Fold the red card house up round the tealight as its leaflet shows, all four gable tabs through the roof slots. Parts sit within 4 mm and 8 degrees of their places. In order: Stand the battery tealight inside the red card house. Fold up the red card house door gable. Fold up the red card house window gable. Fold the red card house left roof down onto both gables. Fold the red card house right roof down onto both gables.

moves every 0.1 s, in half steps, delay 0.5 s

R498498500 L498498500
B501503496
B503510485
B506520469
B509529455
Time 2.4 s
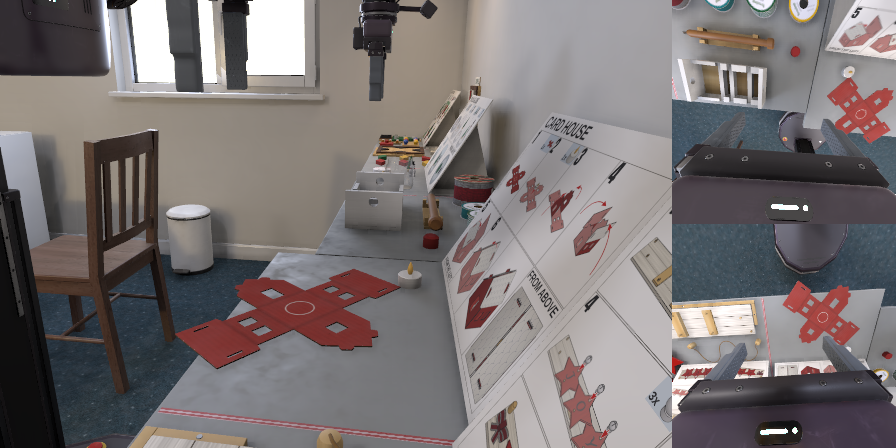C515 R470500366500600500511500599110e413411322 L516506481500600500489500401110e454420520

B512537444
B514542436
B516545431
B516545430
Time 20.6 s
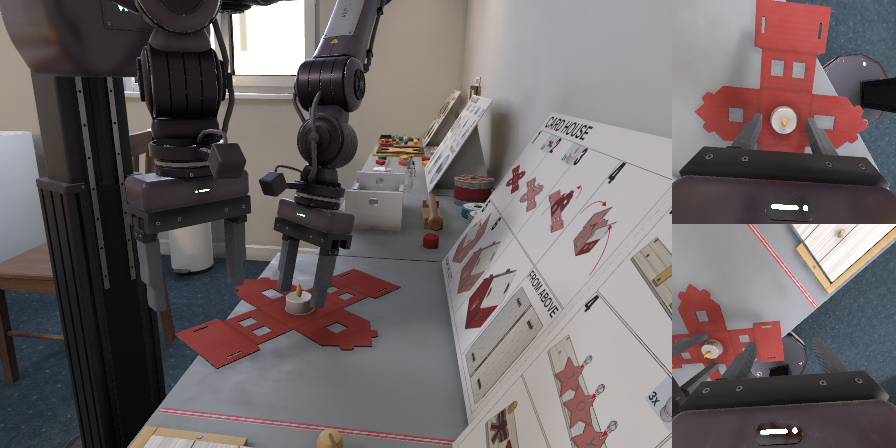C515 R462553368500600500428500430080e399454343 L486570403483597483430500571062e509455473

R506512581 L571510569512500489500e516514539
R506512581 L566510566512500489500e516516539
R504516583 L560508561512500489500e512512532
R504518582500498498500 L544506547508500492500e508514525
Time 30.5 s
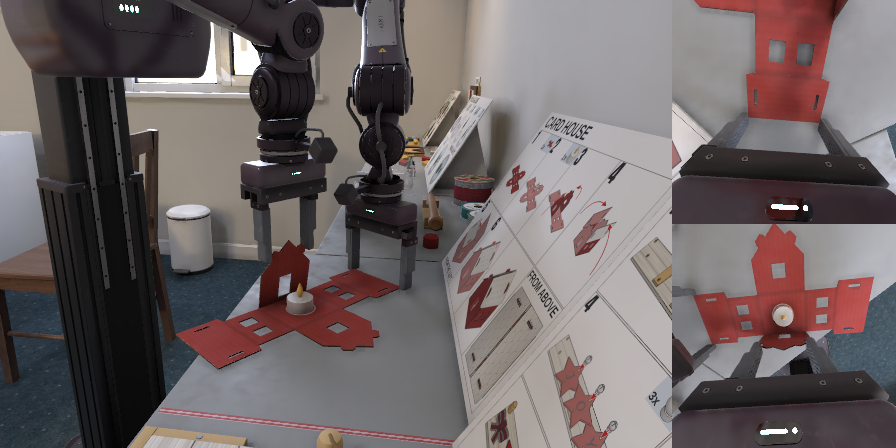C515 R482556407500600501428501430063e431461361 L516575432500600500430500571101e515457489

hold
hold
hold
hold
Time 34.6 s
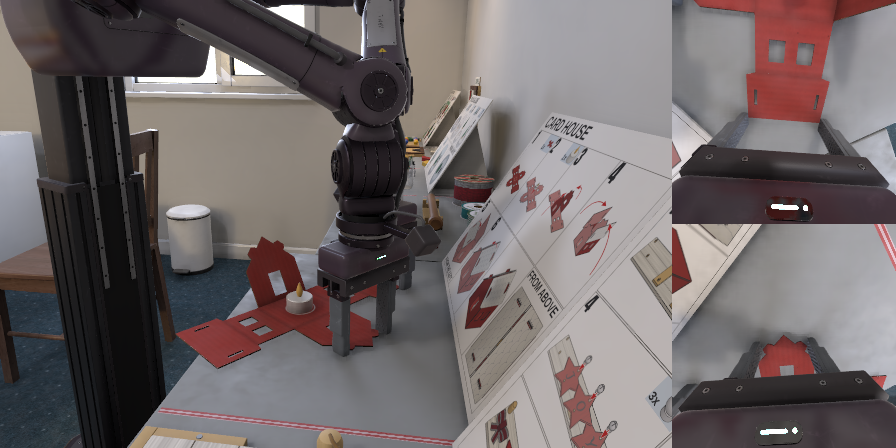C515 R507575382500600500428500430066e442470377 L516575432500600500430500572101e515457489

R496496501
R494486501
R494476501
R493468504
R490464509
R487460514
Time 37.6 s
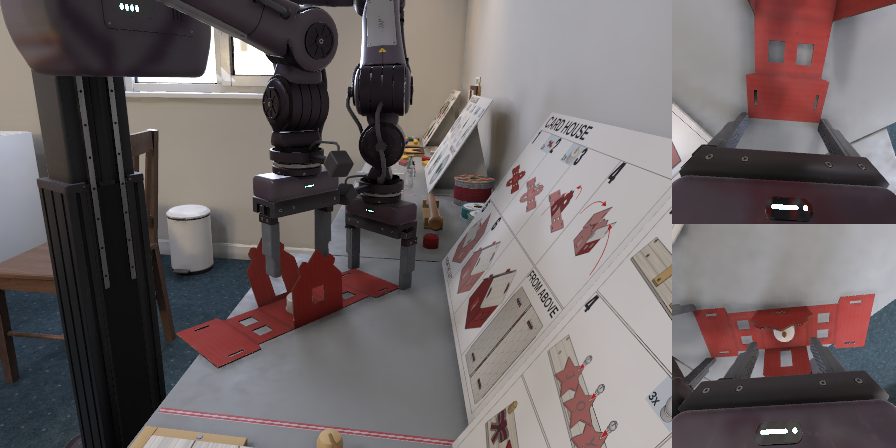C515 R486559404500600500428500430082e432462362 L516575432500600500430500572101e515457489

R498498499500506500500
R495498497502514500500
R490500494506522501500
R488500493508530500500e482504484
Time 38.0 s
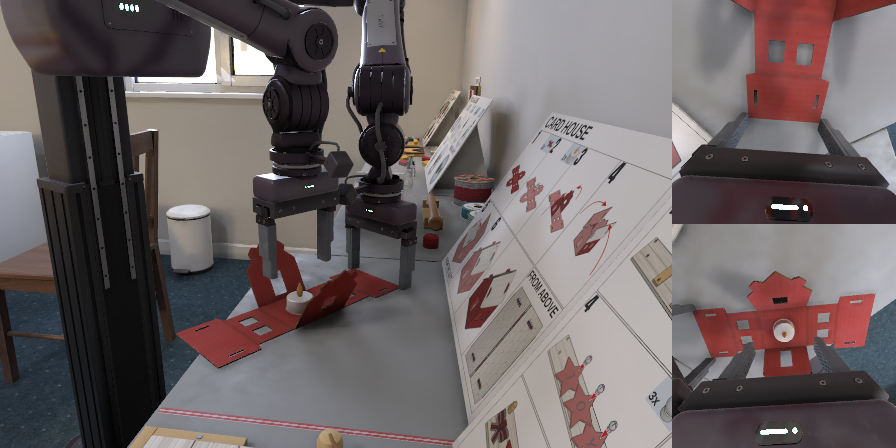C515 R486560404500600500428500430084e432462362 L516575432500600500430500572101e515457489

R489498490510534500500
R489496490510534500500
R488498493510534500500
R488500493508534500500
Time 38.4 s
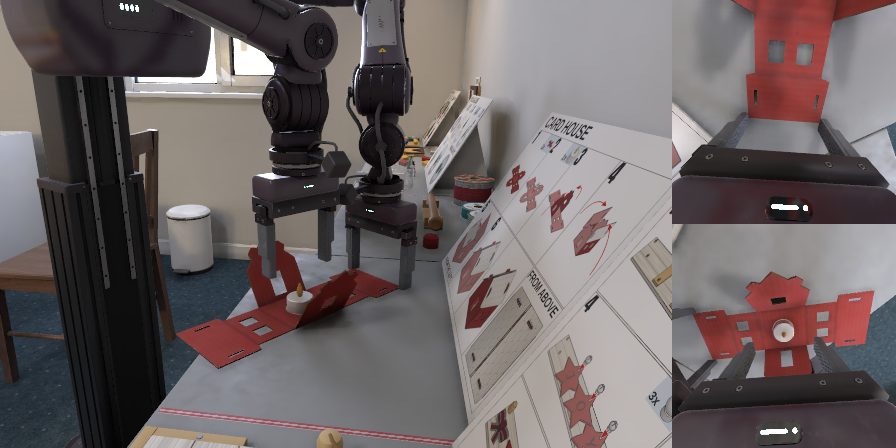C515 R485559403500600500425500434084e431463362 L516575432500600500430500572101e515457489

R489498490508536500500
R489498490510534500500
R488498493510534500500
R488498493508534500500
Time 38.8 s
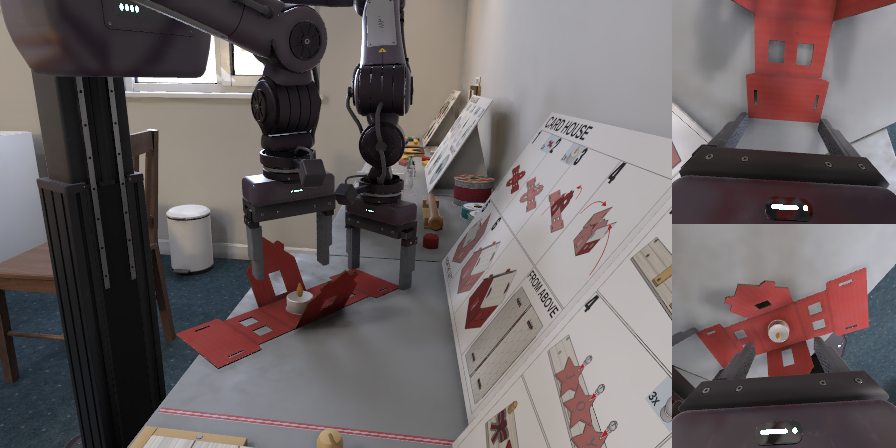C515 R483559401501600507411504454084e426464357 L516575432500600500430500572101e515457489

R490498492508534500500
R489498490508534500500
R491498490510534498500
R489500490510536500500
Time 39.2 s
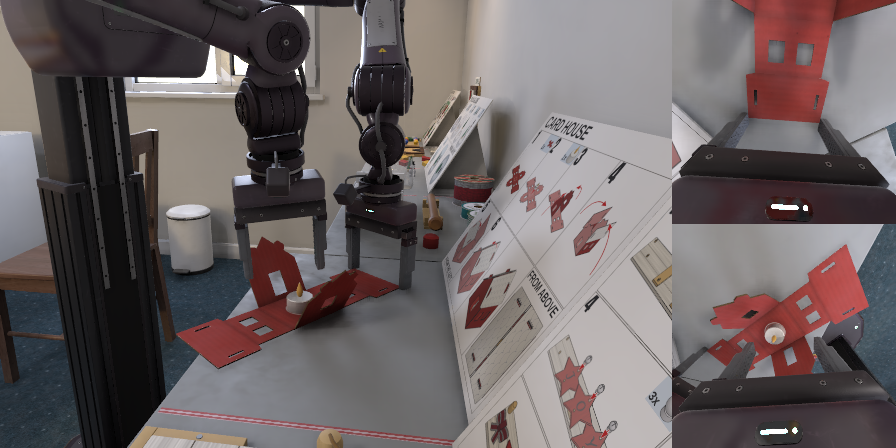C515 R481559399504599514402507480084e419467353 L516575432500600500430500572101e515457489

R489498490508534500500
R490498492508534500526
R492496492510534500500e471502491
R489498490510534500500e471498491
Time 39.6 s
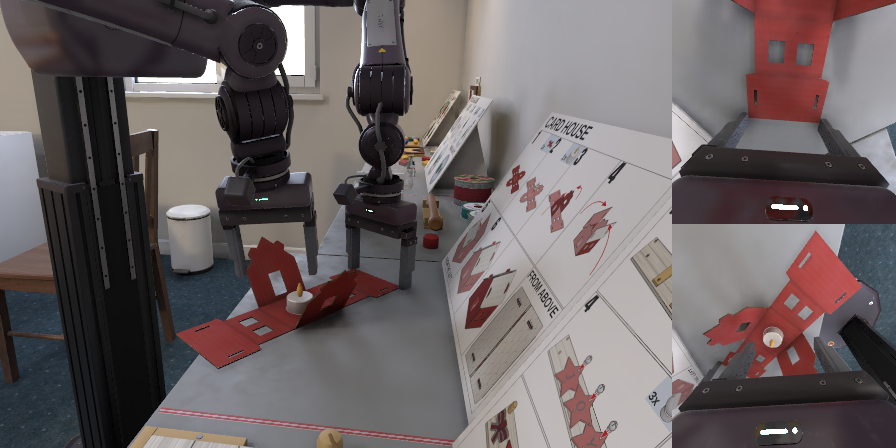C515 R479559397508598519400507507084e412469350 L516575432500600500430500572101e515457489

R489500490508534500500e469506493
R490502492508534500500e470510495
R492502492508534498500
R494508491508532498500
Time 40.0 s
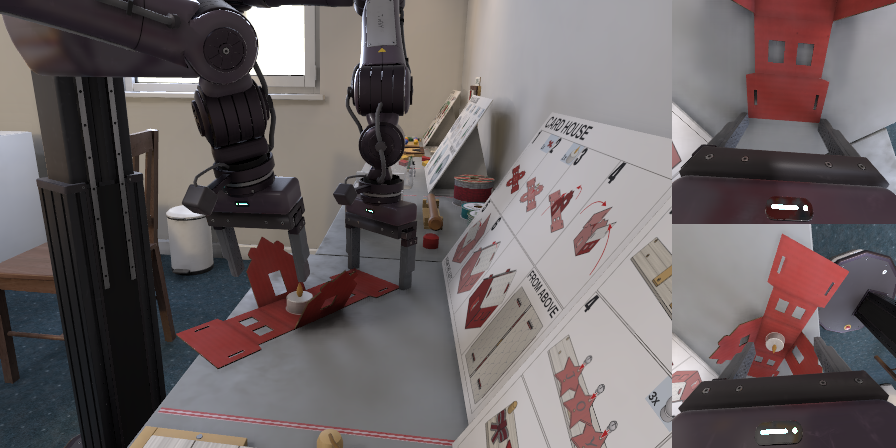C515 R477559395514596522406506534084e404471347 L516575432500600500430500572101e515457489

R494536493506522501500
R497558497504512501500
R499556502
R501538504
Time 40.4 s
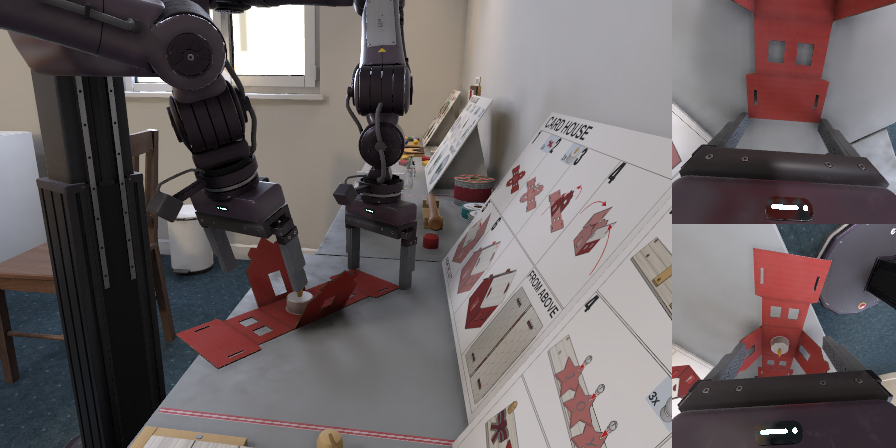C515 R475559393521595525418503558110e397472345 L516575432500600500430500572101e515457489

R501518504500500498500
R500504502
hold
hold
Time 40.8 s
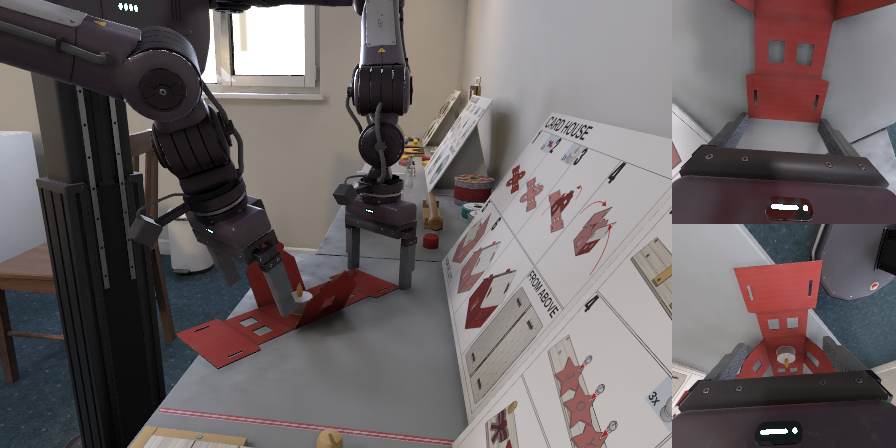C515 R474566391525594525430500571110e392476346 L516575432500600500430500572101e515457489

hold
hold
hold
R500498502
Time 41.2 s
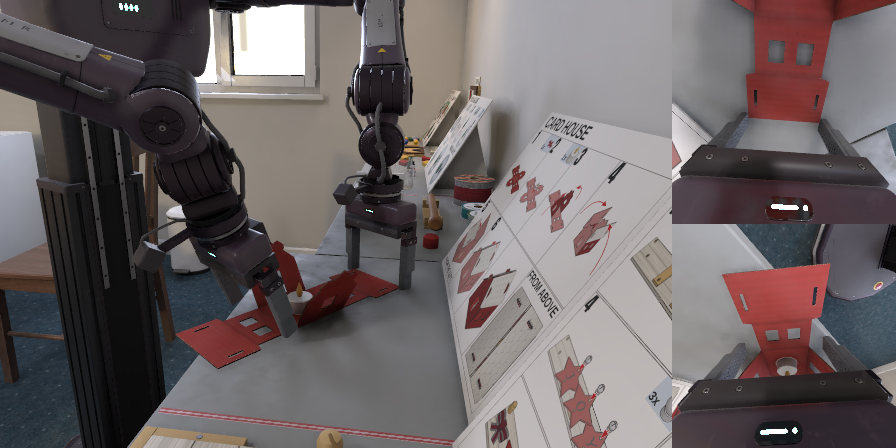C515 R474572391526593525430500571110e393478347 L516575432500600500430500572101e515457489

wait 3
R512506516
R523512525500500500480
R517508518
R506502507
hold
hold
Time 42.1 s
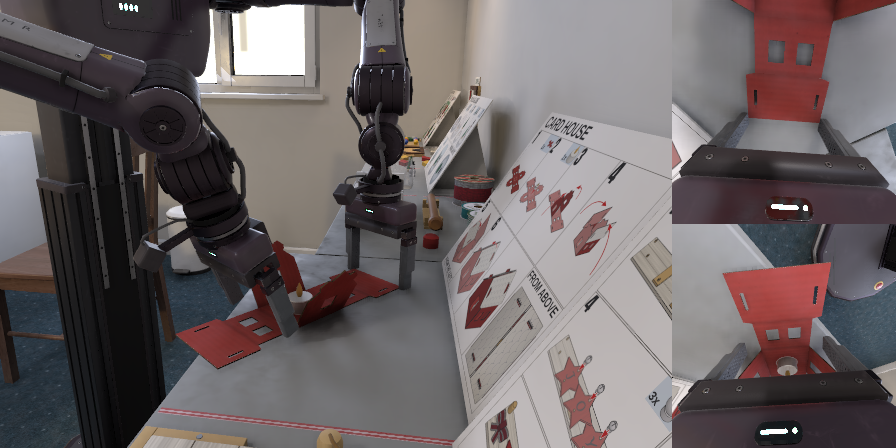C515 R475572392526593525430500572110e393478347 L516575432500600500430500572101e515457489

hold
R501500506
R512498514506500492500
R522498523515500484500
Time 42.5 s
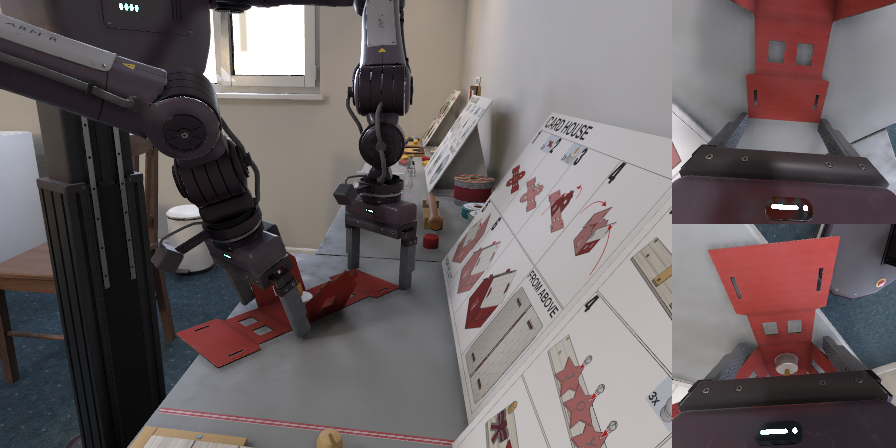C515 R478573395526593525430500571104e397480348 L516575432500600500430500572101e515457489

R523500525515500484500
R519500520513500486500
R509498510508500492500
R499500502
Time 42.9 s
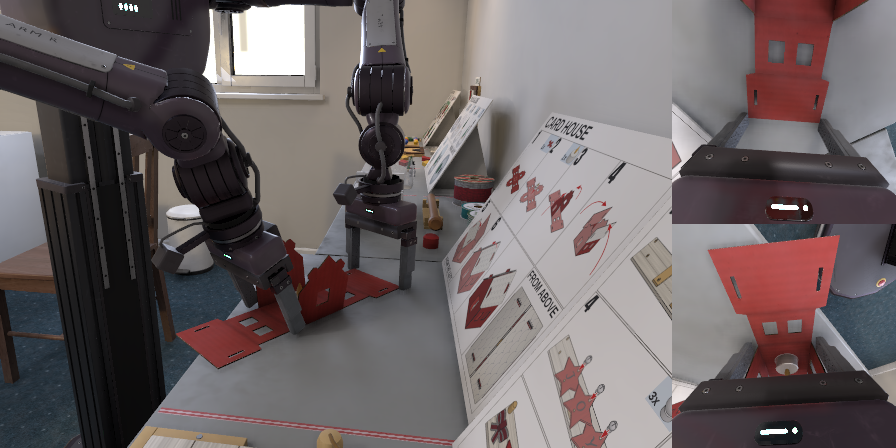C515 R479573395526593526430500572090e397481348 L516575432500600500430500572101e515457489

hold
hold
R498500500500500500490
hold
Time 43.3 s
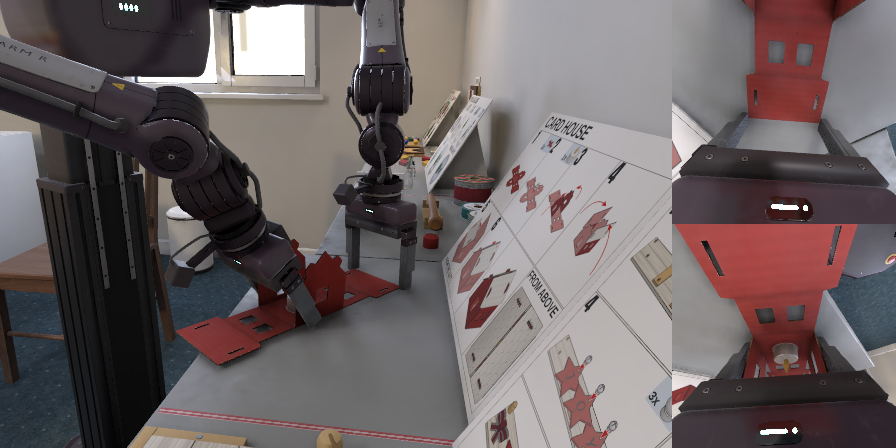C515 R483573400536586535430500571090e395483349 L516575432500600500430500572101e515457489

hold
hold
R500498500500500500496
hold
hold
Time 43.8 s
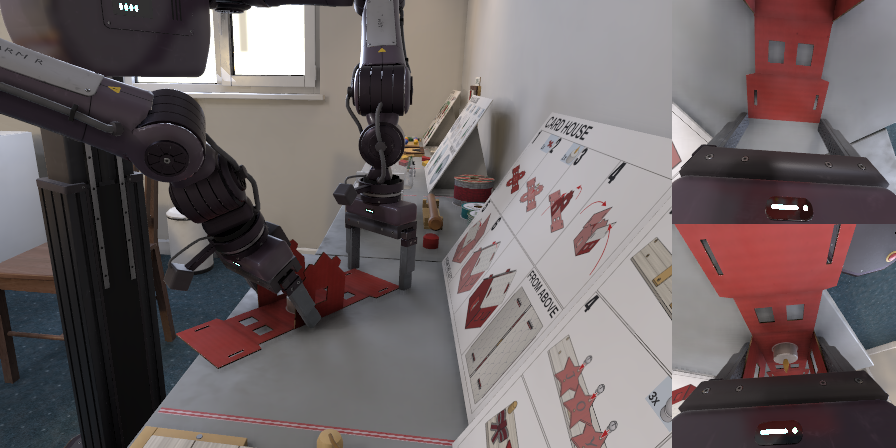C515 R483573400537586536430500571090e394484349 L516575432500600500430500572101e515457489

hold
hold
L496496501510500489500
L496486501519500479500e484510452
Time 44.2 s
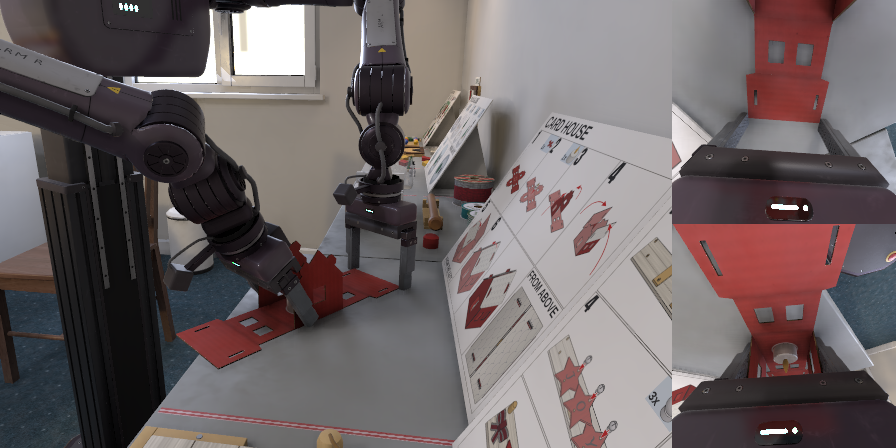C515 R483574400536586536430500571081e394484349 L516575432500600500430500572101e515457489

Re506496499 L496474499523500476500
L493468498523500476500
L491462496523502476500
L488458493518502481500e468482436
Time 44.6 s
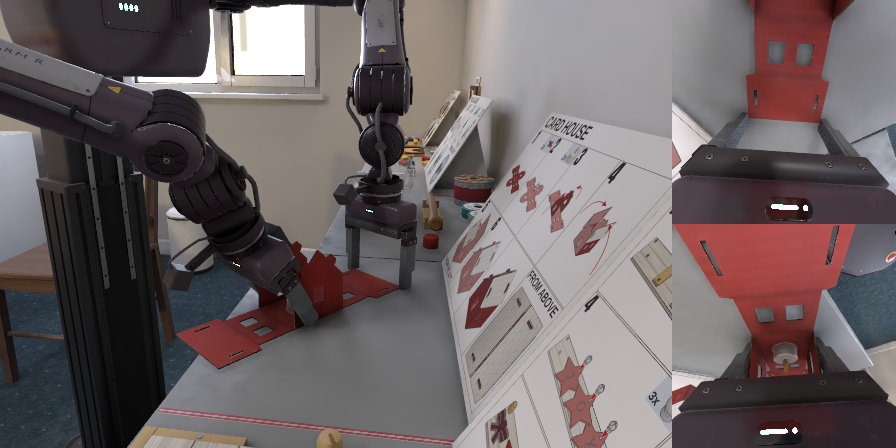C515 R483573400536586536430500571081e394484349 L516575432501600501430500572101e515457489

R501498504 L483454488e480472462
L479450482497500503500
L474450478490500511500
L470456477487500514500
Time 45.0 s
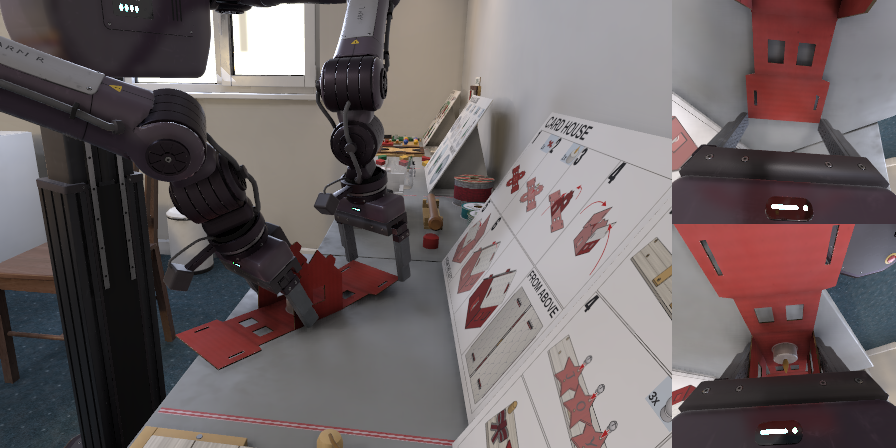C515 R483574399536586536430500571081e394483348 L515570431519596519430500571101e511457477

L464460470485500516508
L460464464483500516500
L460470464482500517500
L460476464482500517500
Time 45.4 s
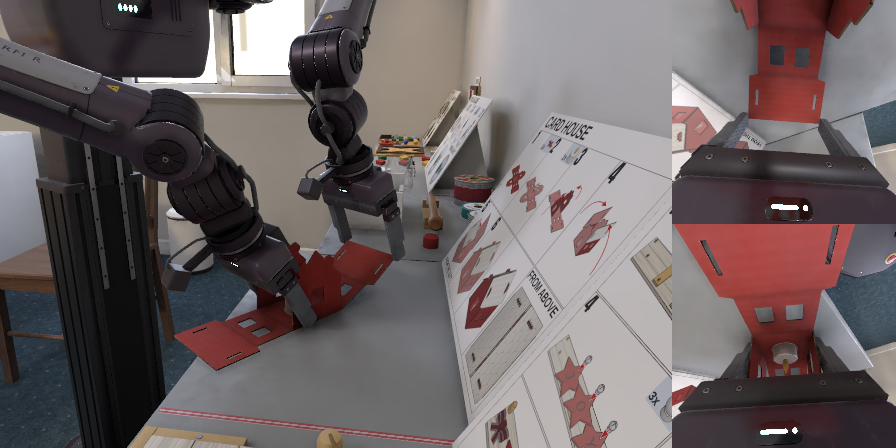C515 R483574399536586536430500571081e394483348 L512560428524594523430500572102e507451470

L460482464483500516500
L461488466483500516500
L461496468485500516500e503506505
L466500471487500515500
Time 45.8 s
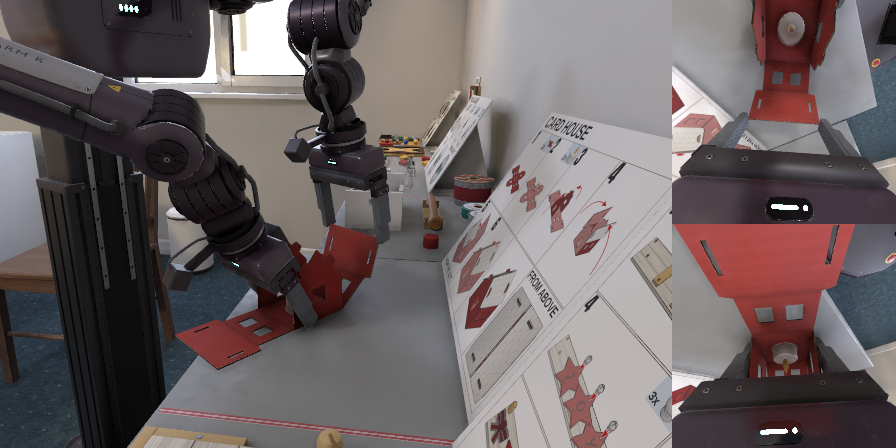C515 R483574399536586536430500571081e394483348 L505551421513598512430500572102e509447474

L471502476489500513500
R500498502500502500510 L479504482490500511500
L488502493493500506500
hold
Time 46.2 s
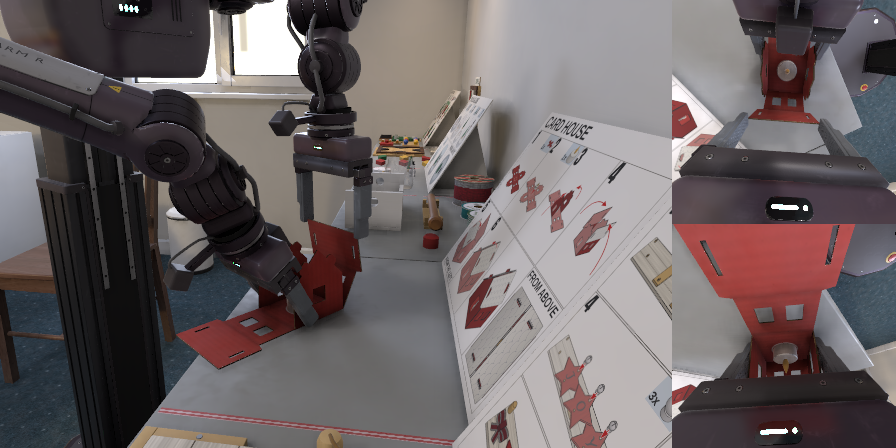C515 R483574400536586536430500571081e394483349 L496548413501600500430501571102e511447478

hold
R496500501500500500490 L499500502
hold
hold
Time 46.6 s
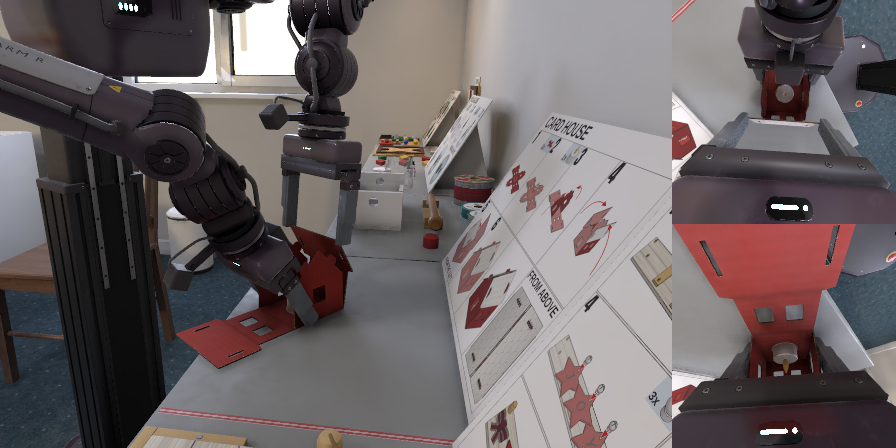C515 R483573400536586536430500571081e394483349 L491549407492599492430500572101e512449479

hold
hold
hold
hold
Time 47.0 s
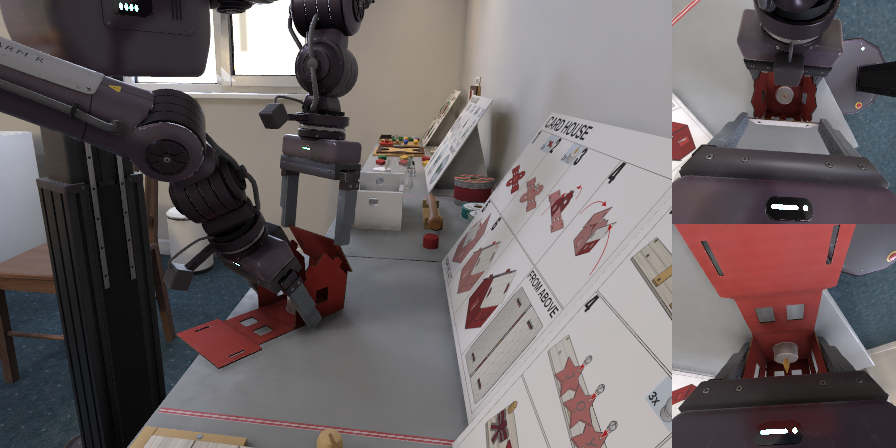C515 R483573399537586536430500572091e394483349 L491549407492599492430500571101e512449479

R500498502
hold
hold
L496498499497500503500
L490498494493500506500
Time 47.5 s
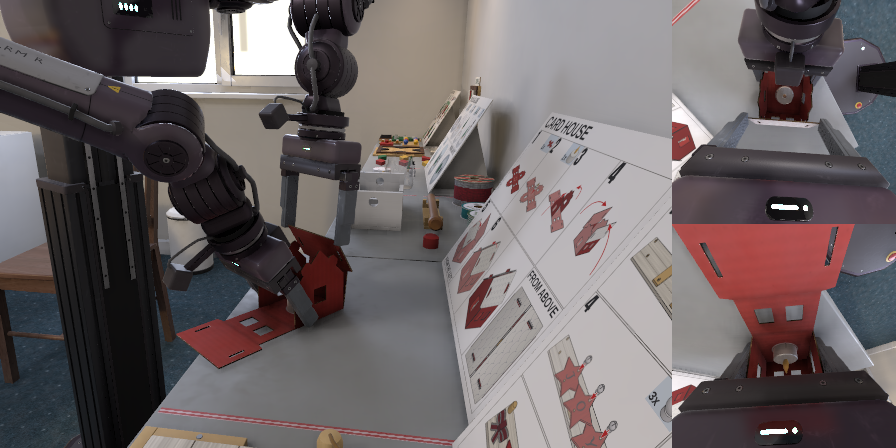C515 R483573400537586536430500572082e394483349 L491549407492599492430500571101e512449479

L490502492492500508500
L490506492492500508500
L490508494492500508500
L491508496492500508500
L493506498493500506500
L493506498497500503500
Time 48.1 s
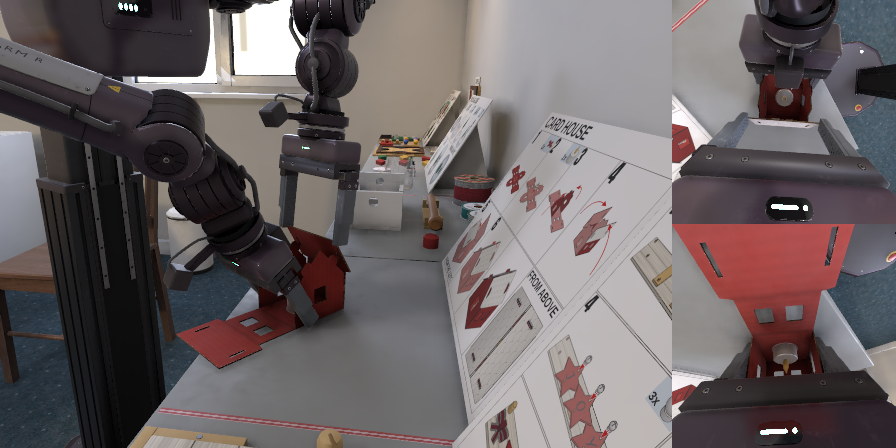C515 R483573400537586536430500572082e394483349 L490549406490599490430500571101e512450480

L493506498
L494506499
L496504501
hold
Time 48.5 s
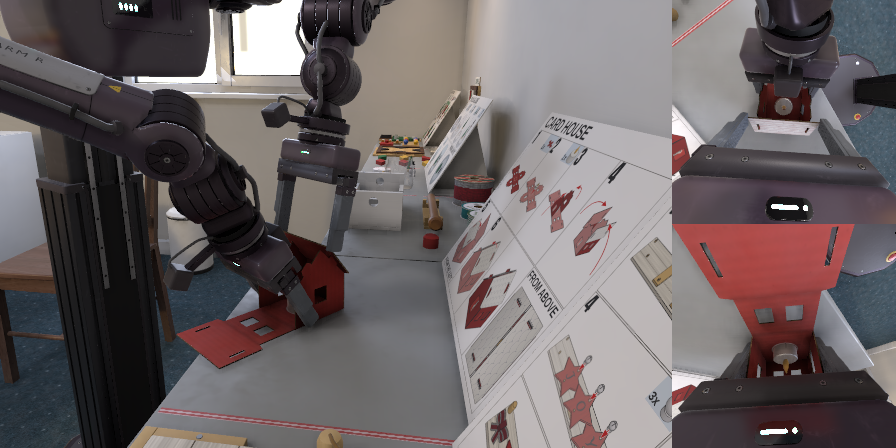C515 R483573400536586536430500572082e394483349 L488550404484597484430500571101e514453483

hold
hold
hold
R500498502500500498528 L497504503500500500510
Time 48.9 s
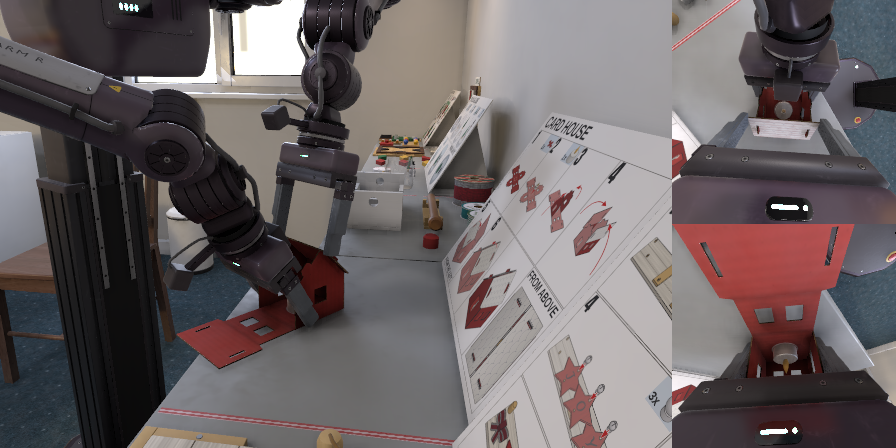C515 R483573400536586536430500572082e394483349 L487551404483597482430501571101e514454483

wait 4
L500498500
R491496496
R480490486
R469484473495500505500 L501500504497500503500
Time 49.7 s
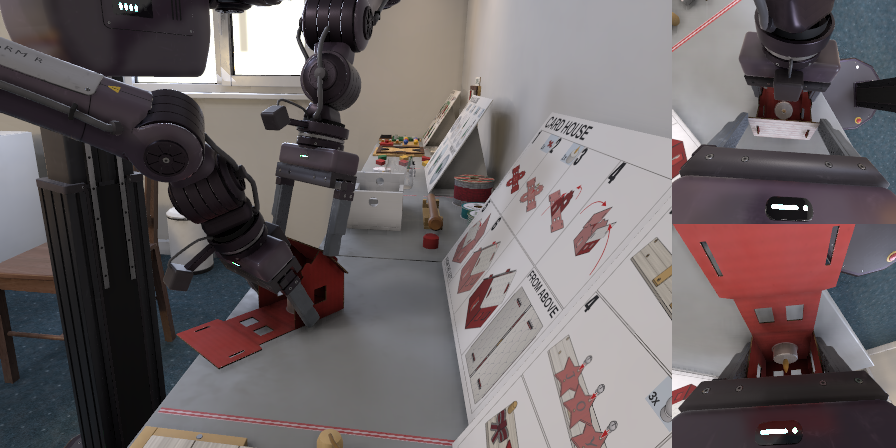C515 R483573400537586536430500572092e394483349 L487551404483597482430501571102e514454483

R459482461487500515500 L501504506493500506500
R454482456481500521500 L504512507488500511500
R452482456477500524500 L509518512484500518500
R450484455475500525500 L510520514481500521500
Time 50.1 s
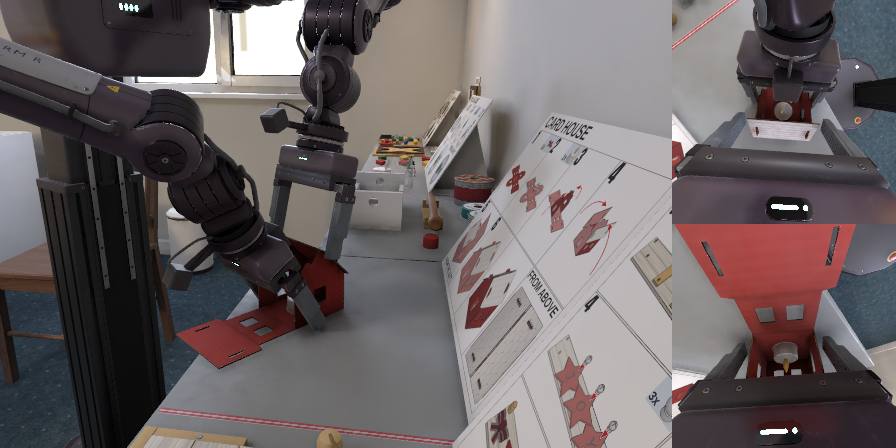C515 R483573399537586536430501572110e393483348 L487552404483597482430501571110e514454483

R450484455475498525500 L510520514479500522500
R450484455475498525500e524476496 L507518513482500517500
R452486456477500524500e526478498 L506512509488500511500
R460488462481500521500 L503506503493500506500
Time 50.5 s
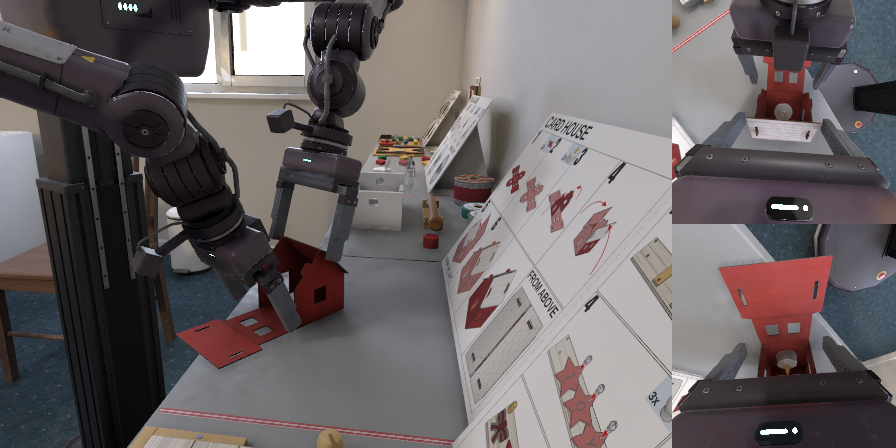C515 R474570391529591528430500572110e390478346 L487553404478595478430501571110e515457487

R471490474485500516500
R482494486492500508500
R493498496497500503500 L499498502
hold
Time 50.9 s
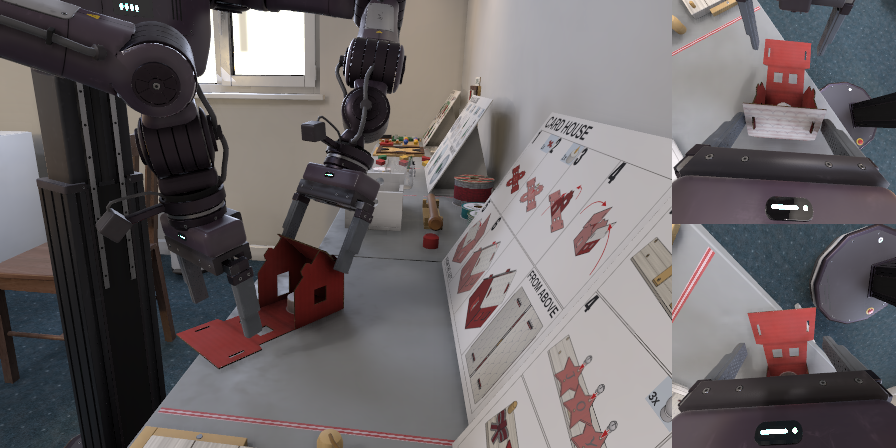C515 R464566381512599511430501571110e392472344 L490558407464586465430500571110e517463499

hold
L499498502500500500497
hold
hold
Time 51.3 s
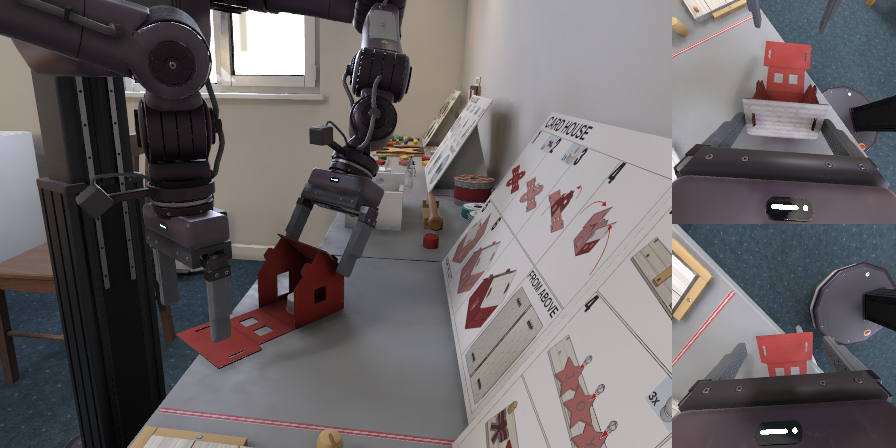C515 R457564374501600500430500571110e395470344 L490559407462584462430501571110e517465501

hold
L500500502500500500497
hold
L499498502500500500497
hold
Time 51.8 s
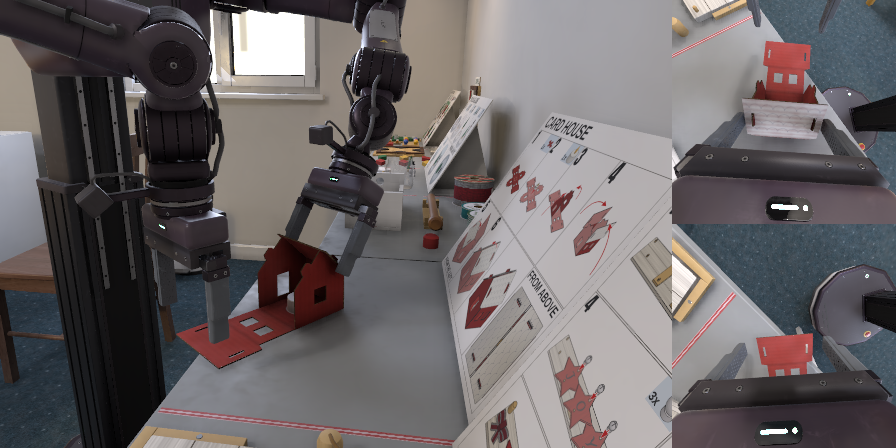C515 R457564374500600500430500571110e395470344 L490559407462584462430501571110e517465501

L499498502500500500497
hold
hold
hold
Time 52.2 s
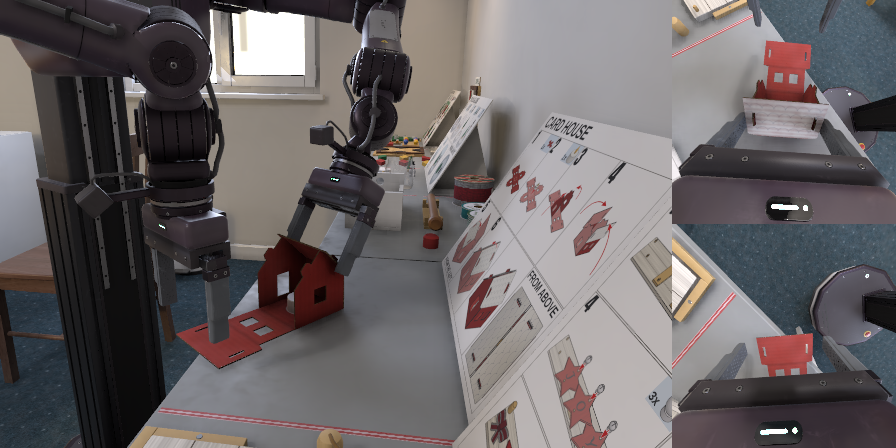C515 R457564374500600500430500571110e395470344 L490559407462584462430501571104e517465501

R498520500
R496540501
R496546501
R498540500500498500500
R498526500
R498512500
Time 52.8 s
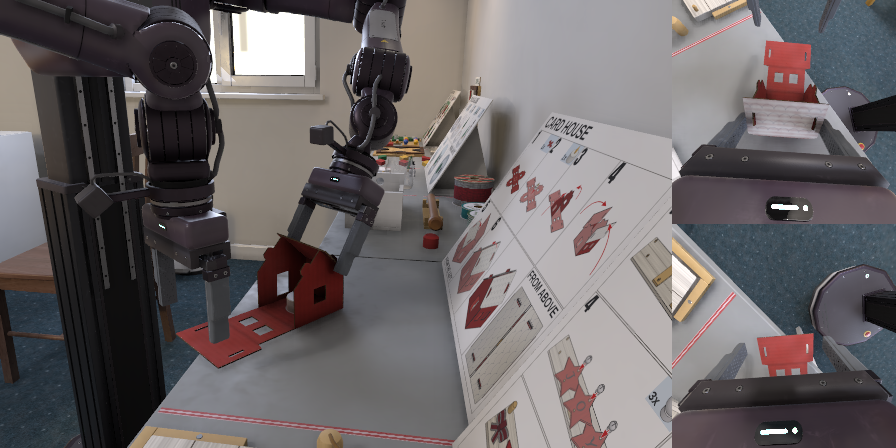C515 R457564374500600500430500571110e395470344 L490559407462584462430500571101e517465501

hold
hold
hold
R499502502500500502497
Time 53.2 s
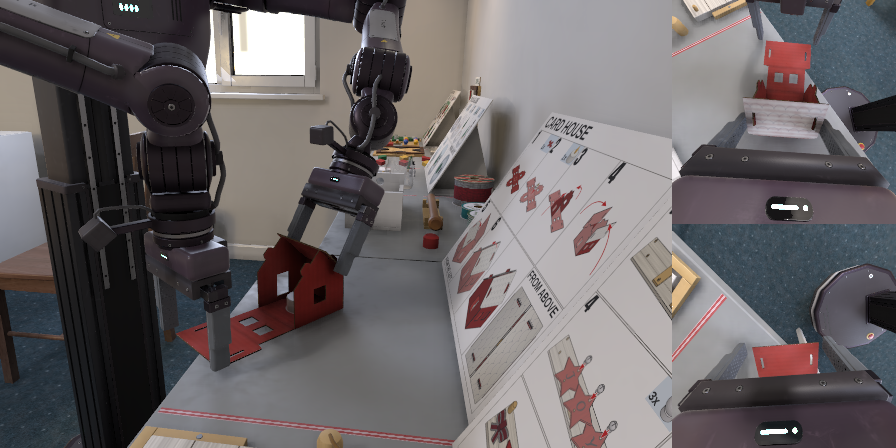C515 R457574374500600500429500571110e396474346 L490559407462584462430500571101e517465501

hold
hold
R498502500502500500496
hold
R497502503500500502497
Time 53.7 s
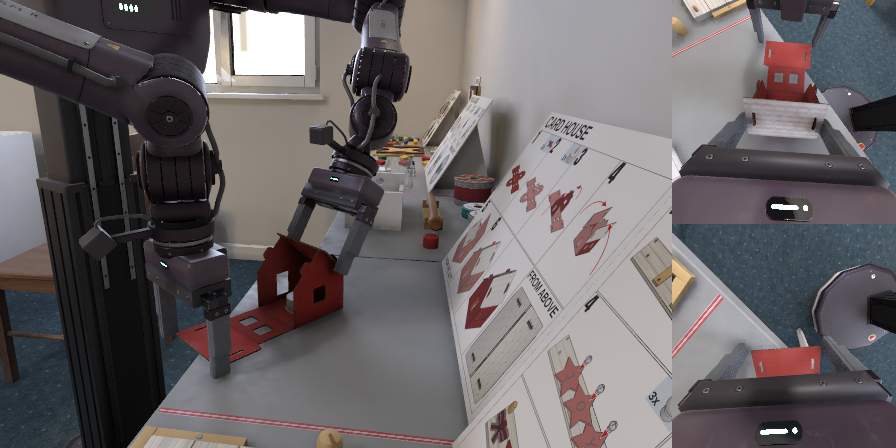C515 R457575374500600499429501571109e396475346 L490559407462584462430500571101e517465501

hold
R497502503502500501497
hold
hold
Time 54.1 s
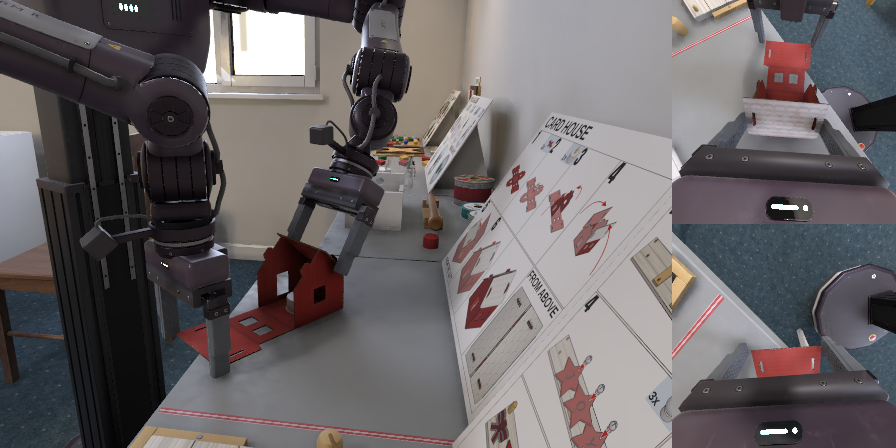C515 R457575374501600499429501571105e396475346 L490559407462584462430500571101e517465501

hold
hold
R495494505493500512500
R495484505482500521500e575488519
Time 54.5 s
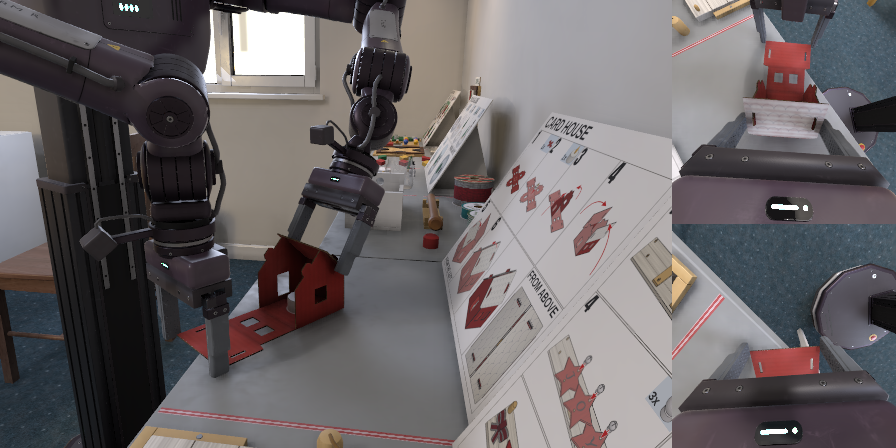C515 R457575374501600499429501571101e396475346 L491559407462584462430501571101e517465501

R501474506477500524500e597476528
R506468507476500527500e602472537 L500498500498500500500
R507462511477500524500e601460543
R509456512480500519500e591442544
R512452516492500508500e559440529
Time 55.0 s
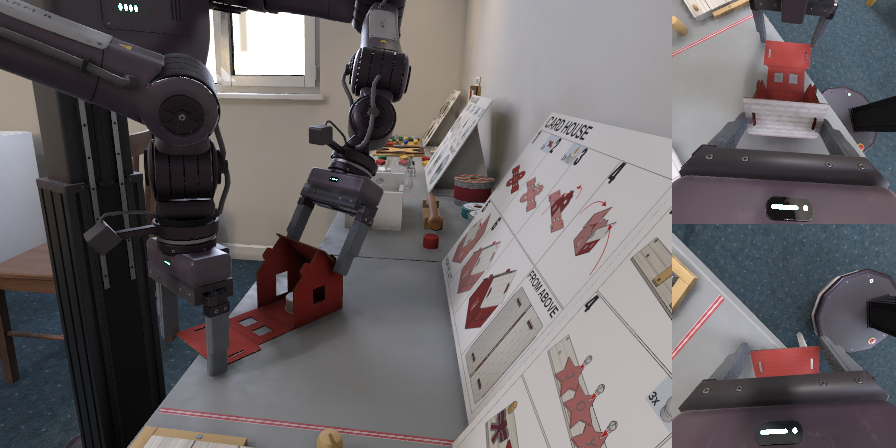C515 R457574374495600495429500571101e398475346 L490559407462585462430500571101e517465501

R517450520501500498500e525444510 L496500499
R521450526510500489500e508448498
R526454529513500486500e496450493 Le500500492
R529458534515500486500e495450495
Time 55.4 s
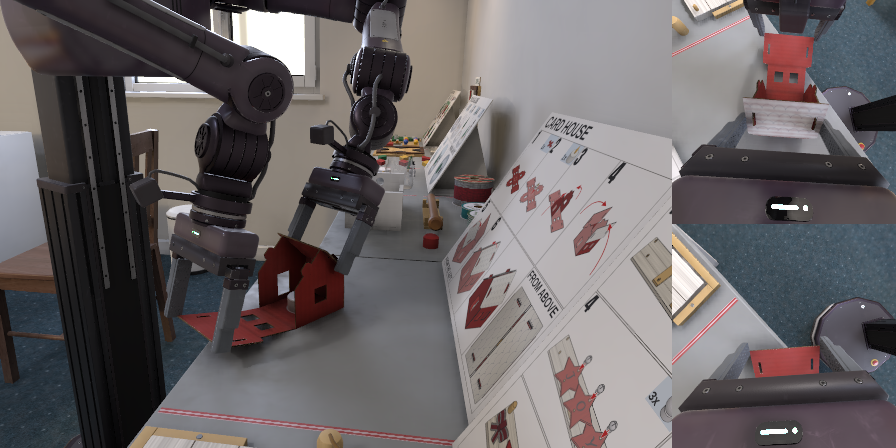C515 R458568375477595477430500571102e419468353 L491559407462585462430500571101e517464501

R534464537517500484500e498450500
R534472539518500483500e493468498
R537478540518500483500
R534486539517500484500
